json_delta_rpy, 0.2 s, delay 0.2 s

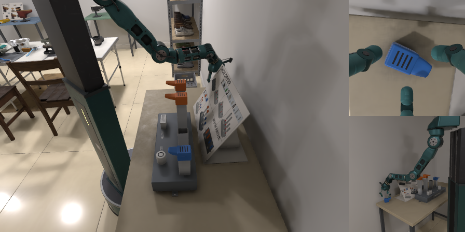R 567 -277 81, 11 -29 -95, -94 -33 0, 69, tips 0 -43 152, 37 21 152, -37 21 152. Base. Camera -375 -842 689, 54 57 -62, 70 -72 -6

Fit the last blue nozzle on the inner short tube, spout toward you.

{"arm": {"position": {"x": 0.9, "y": 0.4, "z": -12.7}, "rotation": {"roll": 0.0, "pitch": 0.0, "yaw": 1.2}}}
